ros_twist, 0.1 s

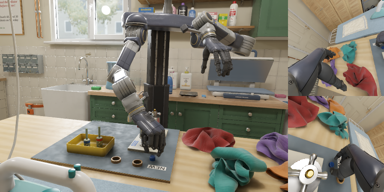R 626 -278 43, 0 0 -100, 75 66 0, 17, tips 15 25 124, 15 70 126, 6 43 74, -10 40 66, -21 39 59. L 546 -16 310, 0 0 -100, -100 0 0, 96, tips 15 12 123, 21 -106 124, 4 -106 125, -13 -107 122, -28 -104 102. Base. Camera 1223 -492 352, -94 28 -18, 28 96 3

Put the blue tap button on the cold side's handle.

right_twist: {linear: {x: 0.010, y: -0.003, z: -0.050}, angular: {x: 0.00, y: 0.00, z: 0.00}}
right_gripper: {position: 0.009}
right_thumb: {thumb_x: 0.000, thumb_y: 0.010, thumb_z: 0.000}
right_index: {index_x: 0.000, index_y: -0.010, index_z: 0.000}
right_middle: {middle_x: 0.000, middle_y: 0.000, middle_z: 0.000}
right_ring: {ring_x: 0.000, ring_y: 0.000, ring_z: 0.000}
right_little: {little_x: 0.000, little_y: 0.000, little_z: 0.000}
left_twist: {linear: {x: 0.000, y: 0.000, z: 0.000}, angular: {x: 0.00, y: 0.00, z: 0.00}}
left_gripper: {position: 0.096}
left_thumb: {thumb_x: 0.000, thumb_y: 0.000, thumb_z: 0.000}
left_index: {index_x: 0.000, index_y: 0.000, index_z: 0.000}
left_middle: {middle_x: 0.000, middle_y: 0.000, middle_z: 0.000}
left_ring: {ring_x: 0.000, ring_y: 0.000, ring_z: 0.000}
left_little: {little_x: 0.000, little_y: 0.000, little_z: 0.000}
cmd_vel: {linear: {x: 0.000, y: 0.000}, angular: {z: 0.00}}
